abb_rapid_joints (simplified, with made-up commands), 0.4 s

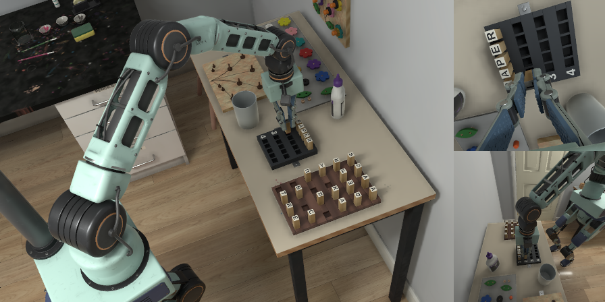R joints -28 57 -17 74 18 51 112, 607 184 72, 0 -1 -100, -96 26 0, 13. Torso joints 316. Base. Camera 94 -621 1126, 23 60 -76, 83 -54 -17
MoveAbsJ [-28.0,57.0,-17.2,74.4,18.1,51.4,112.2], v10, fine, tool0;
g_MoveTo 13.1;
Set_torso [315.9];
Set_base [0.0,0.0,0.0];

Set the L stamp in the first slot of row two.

MoveAbsJ [-27.8,58.0,-17.0,74.4,18.3,50.5,111.9], v30, fine, tool0;
g_MoveTo 7.3;
Set_base [-0.1,0.0,0.0];
